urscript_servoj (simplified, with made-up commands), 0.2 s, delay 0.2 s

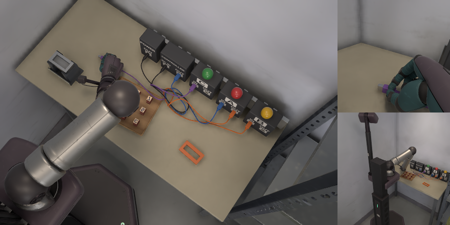R joints 15 75 24 105 -35 -49 16, 563 194 24, 21 59 -78, 93 12 34, 0, tips 15 40 122, 17 52 123, 6 44 70, -10 40 62, -21 39 56. Torso joints 803. Camera 183 -386 1461, 24 16 -96, 58 -81 0
servoj([0.2676, 1.3040, 0.4220, 1.8299, -0.6100, -0.8518, 0.2751])
rq_move(255)
set_thumb([0.015, 0.040, 0.122])
set_index([0.017, 0.052, 0.123])
set_middle([0.006, 0.044, 0.070])
set_ring([-0.010, 0.040, 0.062])
set_little([-0.021, 0.039, 0.056])
set_torso([0.803])

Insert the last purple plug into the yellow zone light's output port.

servoj([0.2589, 1.3136, 0.4244, 1.7849, -0.6148, -0.7992, 0.3010])
rq_move(237)
set_thumb([0.015, 0.033, 0.124])
set_index([0.014, 0.067, 0.127])
set_middle([0.006, 0.044, 0.074])
set_ring([-0.010, 0.040, 0.066])
set_little([-0.021, 0.039, 0.060])
